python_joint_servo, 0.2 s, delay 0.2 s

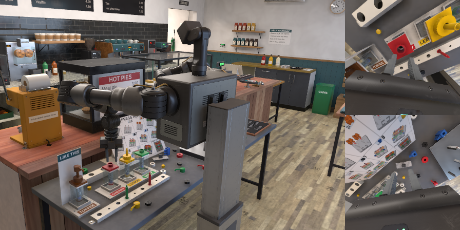R joints 104 33 -123 86 -65 14 -12, 582 -319 270, 0 1 -100, -42 -91 -1, 32. L joints 92 24 -116 113 -65 -9 -41, 448 174 189, 2 -1 -100, -62 -79 0, 32. Torso joints 911. Base. Camera -676 1013 856, 62 -73 -29, -75 -66 3
right.servo_j([1.821, 0.578, -2.153, 1.507, -1.130, 0.237, -0.213])
right.gripper.move(0.032)
left.servo_j([1.600, 0.420, -2.031, 1.977, -1.133, -0.163, -0.720])
left.gripper.move(0.032)
torso.move(0.911)
base.move(0.000, 0.000, 0.000)

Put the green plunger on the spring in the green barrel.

right.servo_j([1.821, 0.578, -2.153, 1.501, -1.131, 0.242, -0.218])
left.servo_j([1.510, 0.401, -2.076, 2.202, -1.164, -0.351, -0.494])
left.gripper.move(0.027)
torso.move(0.910)
